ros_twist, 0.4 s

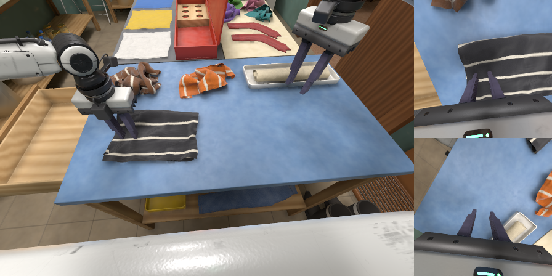R 514 -298 937, 0 0 -100, 86 51 0, 40. L 472 214 814, 1 0 -100, -5 -100 0, 29. Base. Head -5 56. Camera 140 -6 1252, 56 -5 -83, -9 -100 0

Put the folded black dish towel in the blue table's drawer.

right_twist: {linear: {x: 0.000, y: 0.000, z: 0.000}, angular: {x: 0.00, y: 0.00, z: 0.00}}
right_gripper: {position: 0.040}
left_twist: {linear: {x: 0.000, y: 0.018, z: 0.000}, angular: {x: 0.00, y: 0.00, z: 0.00}}
left_gripper: {position: 0.029}
cmd_vel: {linear: {x: 0.000, y: 0.000}, angular: {z: 0.000}}
head: {pan: 0.00, tilt: 0.00}
